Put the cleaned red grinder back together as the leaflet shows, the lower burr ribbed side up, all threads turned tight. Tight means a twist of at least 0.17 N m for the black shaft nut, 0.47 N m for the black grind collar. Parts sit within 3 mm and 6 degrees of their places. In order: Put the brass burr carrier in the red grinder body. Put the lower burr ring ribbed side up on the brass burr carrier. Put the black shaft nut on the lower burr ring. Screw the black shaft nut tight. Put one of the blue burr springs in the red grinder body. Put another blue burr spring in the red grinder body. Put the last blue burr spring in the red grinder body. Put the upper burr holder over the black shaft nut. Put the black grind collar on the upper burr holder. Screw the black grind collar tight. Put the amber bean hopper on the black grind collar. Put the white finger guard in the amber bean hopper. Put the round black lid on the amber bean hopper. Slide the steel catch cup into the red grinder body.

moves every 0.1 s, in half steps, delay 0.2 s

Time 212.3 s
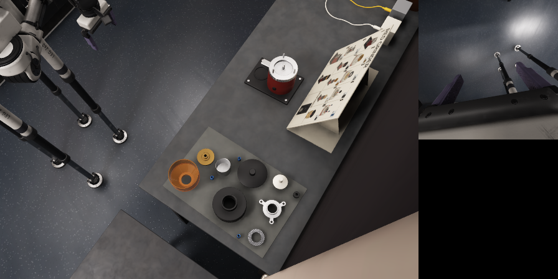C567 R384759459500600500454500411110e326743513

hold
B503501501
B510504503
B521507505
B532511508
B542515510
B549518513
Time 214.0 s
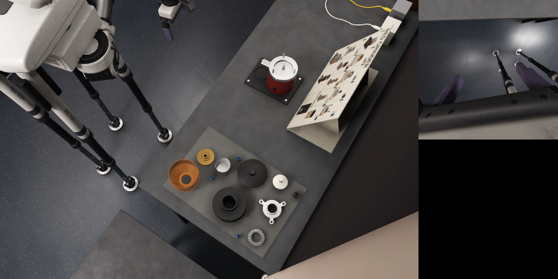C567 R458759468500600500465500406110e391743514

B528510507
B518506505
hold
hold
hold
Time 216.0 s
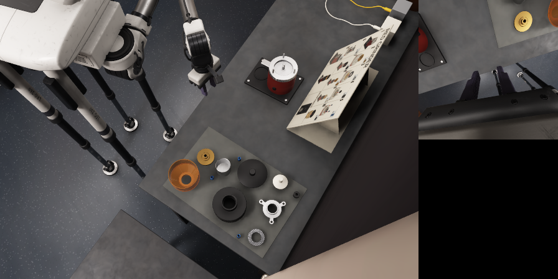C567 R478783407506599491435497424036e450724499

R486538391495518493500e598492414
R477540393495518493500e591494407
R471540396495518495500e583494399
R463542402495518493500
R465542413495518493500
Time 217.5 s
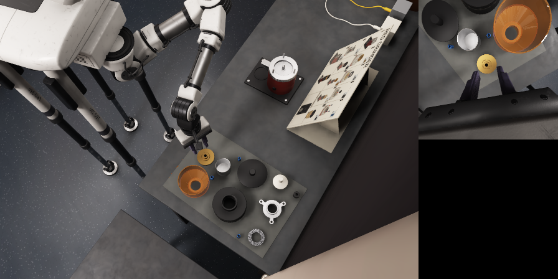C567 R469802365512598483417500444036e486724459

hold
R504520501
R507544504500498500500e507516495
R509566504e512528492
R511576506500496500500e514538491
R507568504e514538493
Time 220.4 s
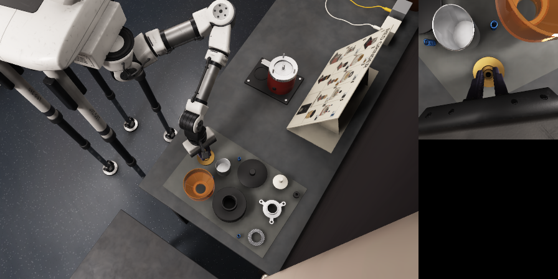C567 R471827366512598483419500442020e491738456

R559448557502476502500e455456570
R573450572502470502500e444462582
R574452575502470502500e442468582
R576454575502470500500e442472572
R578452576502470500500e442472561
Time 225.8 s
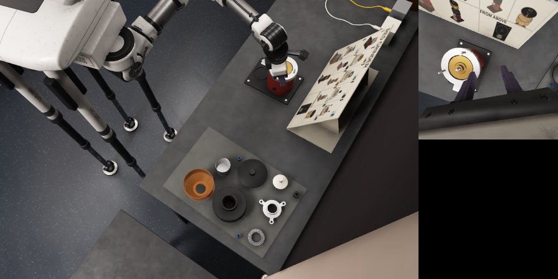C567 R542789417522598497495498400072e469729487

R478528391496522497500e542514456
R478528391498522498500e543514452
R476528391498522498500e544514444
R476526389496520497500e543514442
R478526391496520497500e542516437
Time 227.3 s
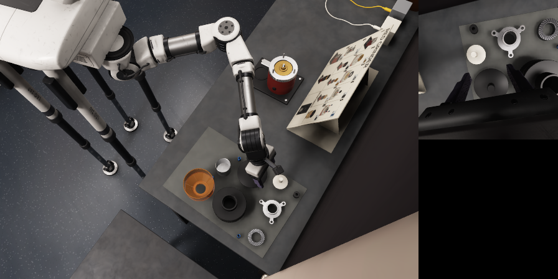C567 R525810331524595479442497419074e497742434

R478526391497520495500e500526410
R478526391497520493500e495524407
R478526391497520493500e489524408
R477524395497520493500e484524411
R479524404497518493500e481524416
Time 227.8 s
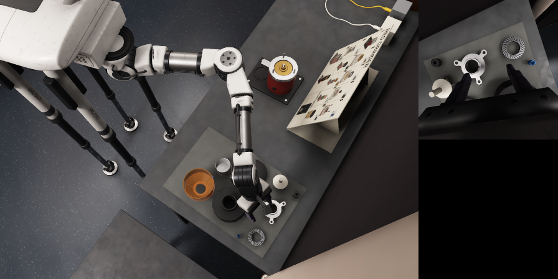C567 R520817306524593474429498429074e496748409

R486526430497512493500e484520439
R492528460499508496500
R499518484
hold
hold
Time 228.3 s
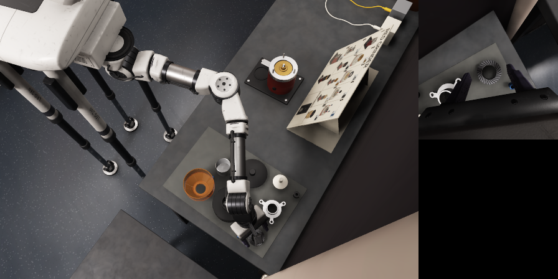C567 R517823290525592471422501437074e492753395

hold
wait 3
R502500502
hold
hold
hold
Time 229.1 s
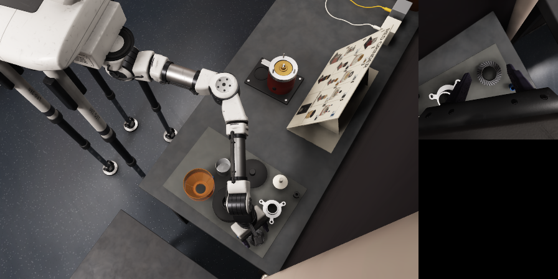C567 R517823290525592470422501437074e493753395

R500512500
R500526500
R500532500
R500526500
R500514500
hold
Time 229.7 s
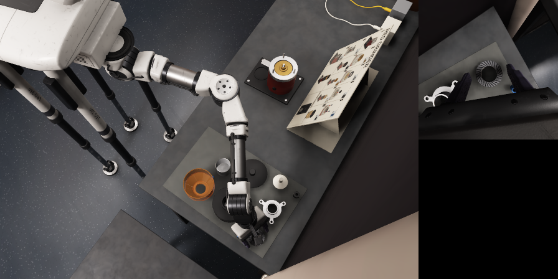C567 R517828290525592470422501437074e492756395

hold
R498500500500500500460
R498500500500500500460
R500500500500500500460
hold
R500500500500500500460
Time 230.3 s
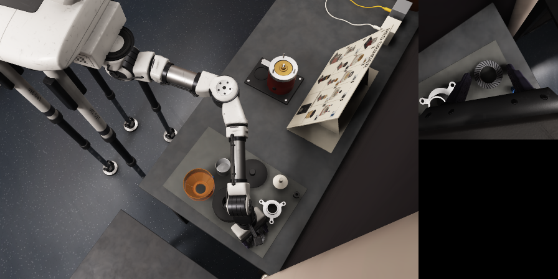C567 R517829290525592470422501437061e492757395

R500500500500500500490
R500500500500500502490
R500500500500500502490
hold
hold
hold
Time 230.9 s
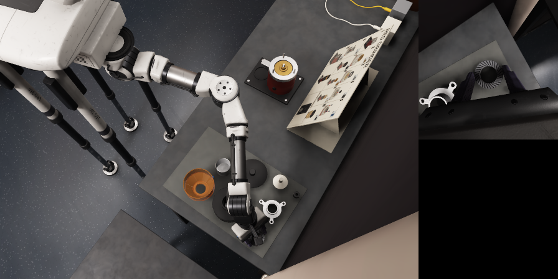C567 R517829290524592470423500437057e492757395

hold
R500478500e501480504
R501456504500498500500
R506436528500494500500
R511434555502486502500
R519446584501480504500e519460575
R521464603503474505500e517466585
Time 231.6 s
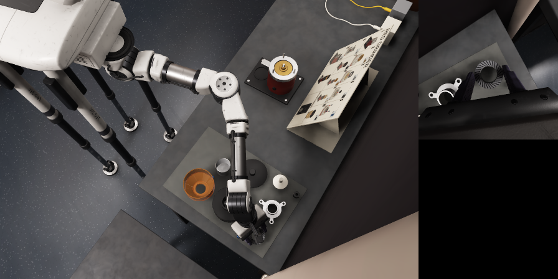C567 R518818296525592472426500433057e494750401

R524474611503472505500e513472593
R523476613503472505500e508474590
R526472612503472505500e502470586
R524474611503472505500e498474587
R524474611503472505500e494478587
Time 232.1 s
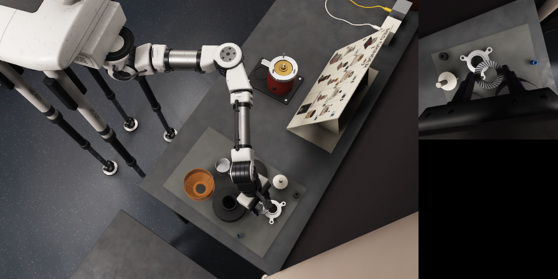C567 R523811320528594479441499419057e497742423

R523474613504472503500e488472585
R523474613504472503500e484476587
R524474611502472502500e480478584
R526474612502472502500e475474581
R524474611502472500500e472476576
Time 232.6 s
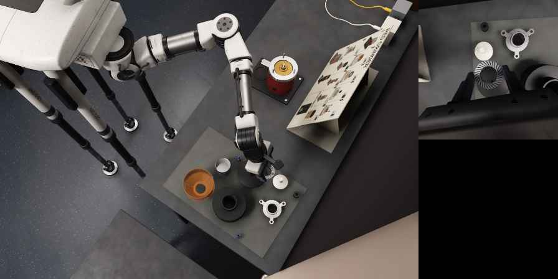C567 R529803352529595488465499406057e494736446

R524474611502472500500e468478575
R524474609502472500500e464478572
R524474611502472498500e461480569
R524474611502472498500e460482565
R522474611502472498500e456478562
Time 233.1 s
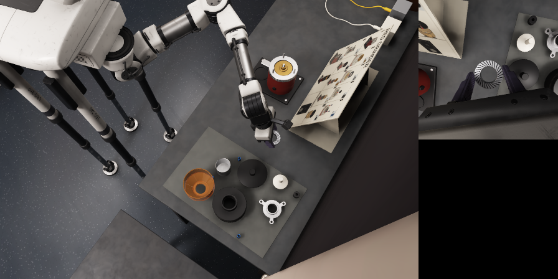C567 R534798378531595496487500401057e485730466

R522474609500472498500e455482560
R524472609501472496500e454484556
R524474611501472496500e455486550
R524474611503472496500e453486547
R524472611501472496500e454486544
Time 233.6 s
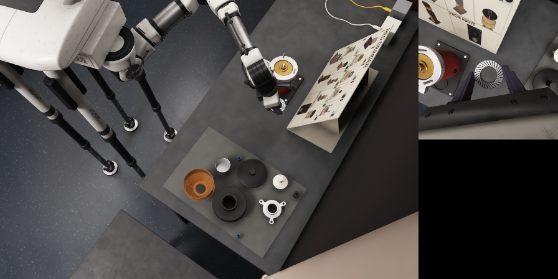C567 R540790410533594506515501401057e473726481

R524472609501474494500e455488540
R522476609501474494500e456490536
R521492603501474494500e463498531
R520508590501478494500e470506526
R512526558501486496500e486516518
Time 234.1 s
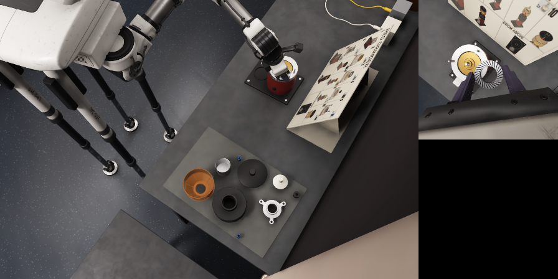C567 R545784436534593514536501407057e461724492

R505536526e496518509
R501526504500498500500
hold
hold
hold
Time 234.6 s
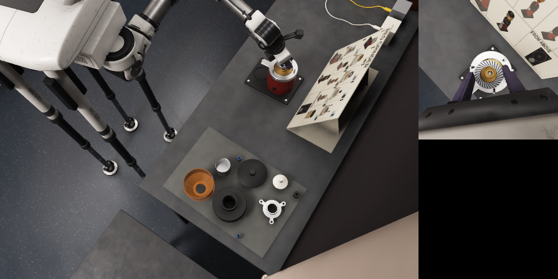C567 R548790446535592517545500410057e459727494

R500498500
R500500500
R500512500
R498524500
R498532498
R500534500
R500528500
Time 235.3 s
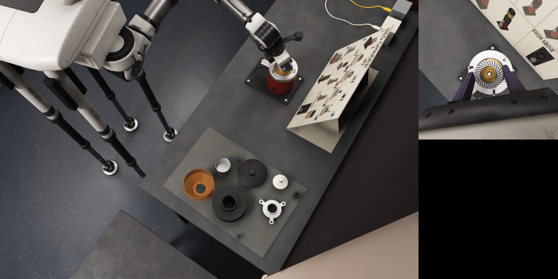C567 R547795446535592517545500410057e460729494

R500518500e502504500
R500510500e502498498
hold
R500500500
hold
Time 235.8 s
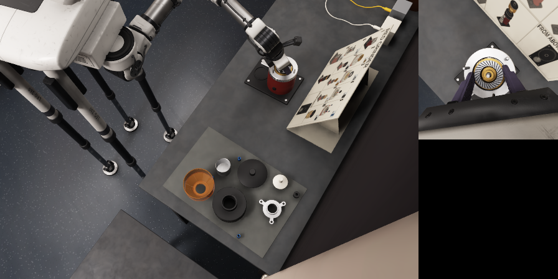C567 R548799446535592517544500410057e461730494

R500500500500500500510
R500500500500500500507
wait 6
R500480500
R499460494
R500452469500504502500
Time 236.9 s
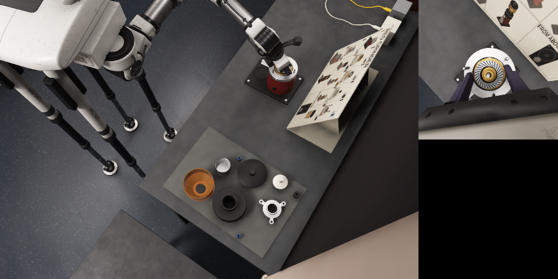C567 R547799446535592517544500410064e461730494

R503460439501508506500e529478467
R506486413502512511500e549486451
R505510399501514513474e561504443
R504524393499516512500e562510439
R505526391499516512500
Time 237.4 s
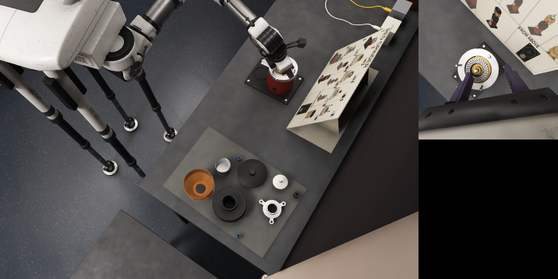C567 R548791432531594516539503408064e469727485

R505524391500516510500
R505524391500516510500
R504524393500516510500e551518423
R505524391498516512500e548518418
R505522391498516512500e542522419
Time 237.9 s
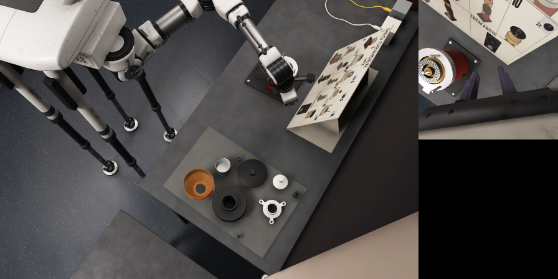C567 R550797404523597512525506403038e485732467

R504524393498516510500e538524414
R504524393498518510500
R505522391498518510500
R505524391498516510500
R505524391496516509500e517526401
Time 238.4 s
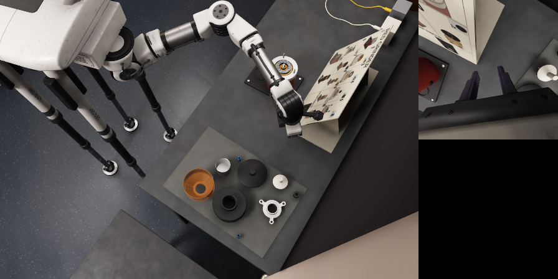C567 R551803376514599507509506401038e495739444

R505522391496516509500e510522396
R504522393496516509500e505528389
R506524393496516507500e498532383
R506526393496516507500e484532382
R504536405496516507500e478534383
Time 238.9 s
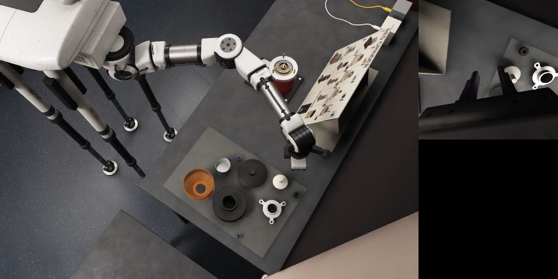C567 R553810345505600503493503400038e497746415

R504550423497512505500
R506550454498506502500
R502544480498504500500
R503524496
hold
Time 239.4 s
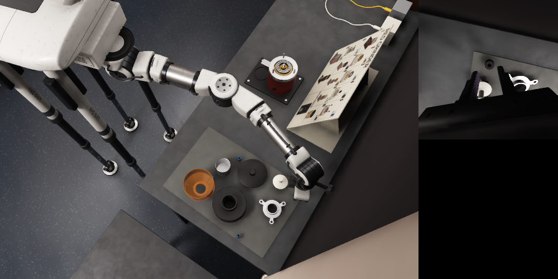C567 R554821328500600500484500401038e492755393

hold
hold
R500516502
R497532504
R497538504
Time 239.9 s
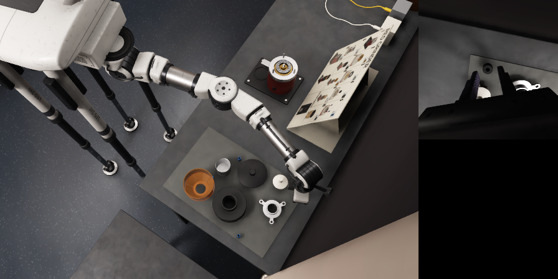C567 R554823328500600500483500401038e492756393

R500530502
R500518500
R500508500
hold
R500500500500500500462
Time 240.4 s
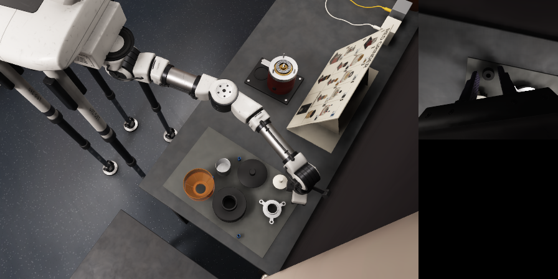C567 R554830329500600500483500401038e491760393

hold
hold
hold
hold
hold
hold
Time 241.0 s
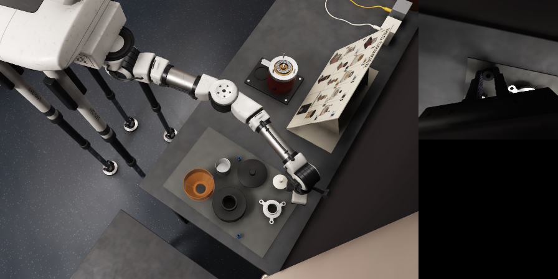C567 R554830329500600500483500401022e491760393

hold
R500476500
R500450502500498500500
R501422516500492500500e514452532
R498412536500484500500
R497422563500474502500
R495444581500464502500
R496466589500460502500
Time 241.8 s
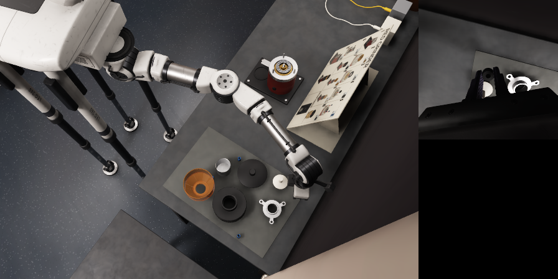C567 R553814333501600500491500400022e495749404

R495474591500460502500e508472600
R495478591500460502500
R497478591500458502500
R495480591500458502500
R495476591502460500500
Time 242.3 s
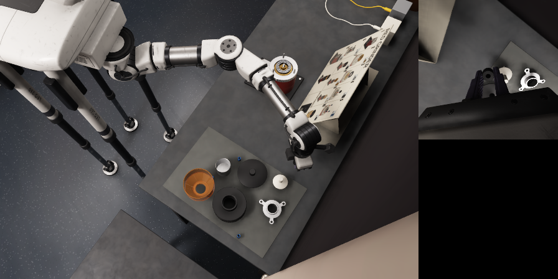C567 R552805359501600499530499405022e497743430

R495476591502460500500e483476580
R495476591500460502500e480474577
R497478591500460502500
R496478589500460500500
R496478589500460500500
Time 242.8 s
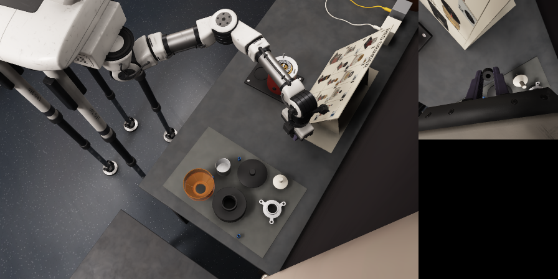C567 R551799380501600500559499419022e492738451

R495476591500460500500e470478565
R497476591500460502500e467476560
R496478589502460502500
R496478589500460502500
R495478591500460500500
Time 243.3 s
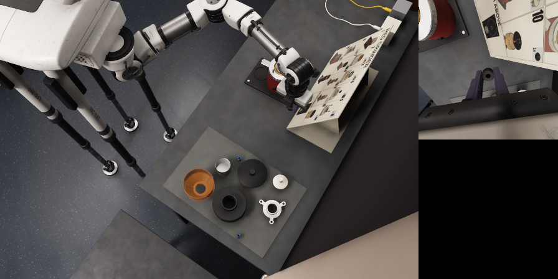C567 R549793406500600500586500449022e484733468

R497478591500458500500e461482551
R496478589500460500500e462476543
R496476589500460500500
R495480591502460500500
R496492587502460500500
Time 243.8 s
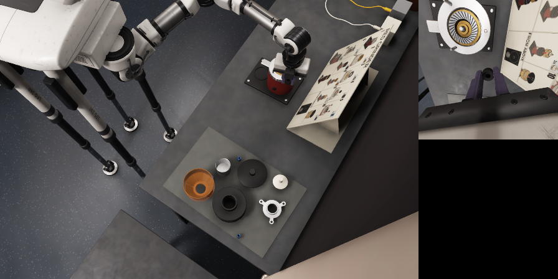C567 R548787427501600500598499480022e474729481

R498508579500464500500
R499526553500476500500e481508523
R499536526e491510512
R499528506500498500500
R500512502
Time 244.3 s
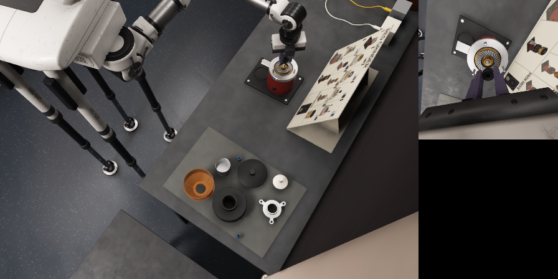C567 R547790445500600500600500509022e468730488

hold
hold
R500512498
R500522498
R500524498
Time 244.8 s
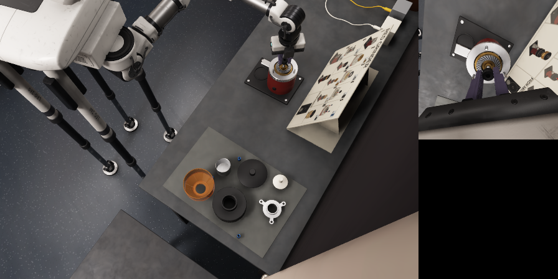C567 R547792446501600500600500509022e468731489

R500516498
R500510500
R500504500
hold
hold
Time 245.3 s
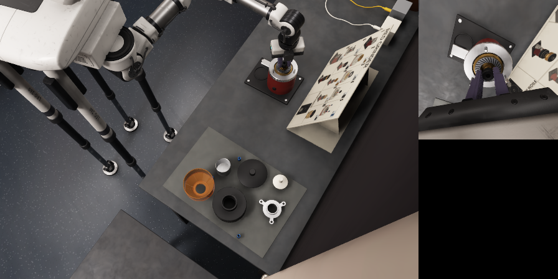C567 R547796445500600500600500509022e468733489

R500500500500542500500e500502500
R500500500500584500500
R500500500500604500500e502514502
R500500500500606500500
R500500500500606500500e502512502
R500500500500606500500
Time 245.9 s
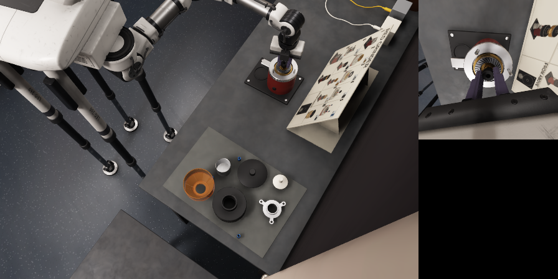C567 R547796445500600500589500454022e468735489

R500500500500606498500e502512502
R500500500500606498500
R500500500500606498500e502508500
R500500500500606500500
R500500500500606498500e502506500
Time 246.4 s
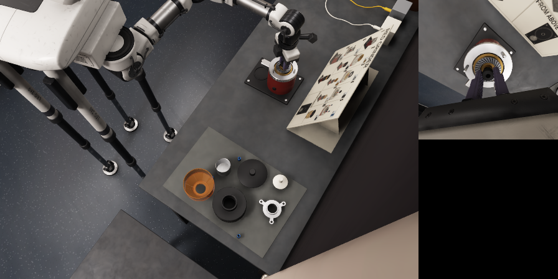C567 R546796445500600500514500401022e468739490

R500500500500606498500
R502500500500608498500e502508500
R502500500502608500500
R500500500502606498500e502504498
R500500500500606498500
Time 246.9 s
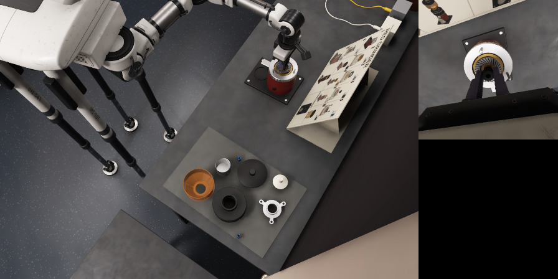C567 R547796446500600500427500432022e469741490

R500500500500606498500e500508502
R500500498500606498500
R500500498500606498500e502506500
R500500498500606498500
R500500500500606498500e500500500
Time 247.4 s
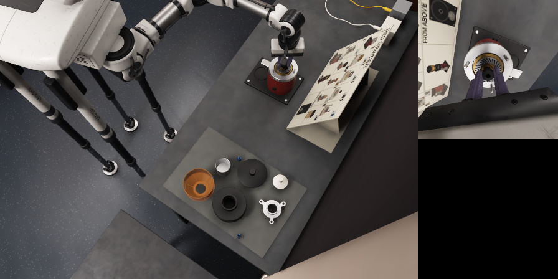C567 R547796446500600500402500520022e469743490

R500500500500606500500
R500500498500606500500e500504500
R500500498500606498500
R500500498500608498500e500506502
R500500498500600500500
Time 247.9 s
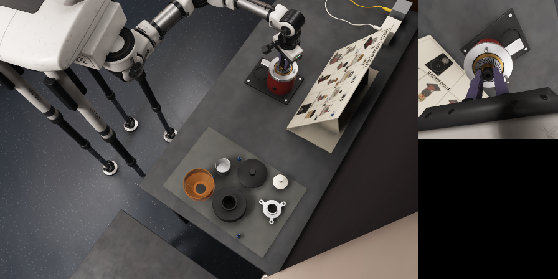C567 R547796446500600500468500595022e469745490

R500500500500564500500
hold
R500500500500504500500
hold
hold
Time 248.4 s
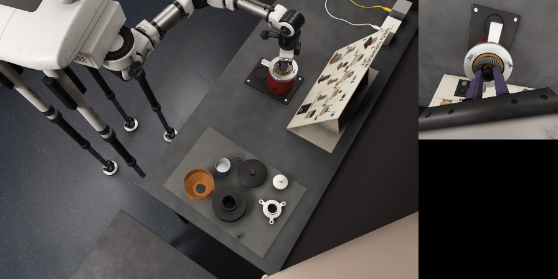C567 R547796446500600500516500599022e469746490

R500500500500500500510
R500500500500500500509
hold
hold
R500500500500494500500
R500500500500458500500e500490498
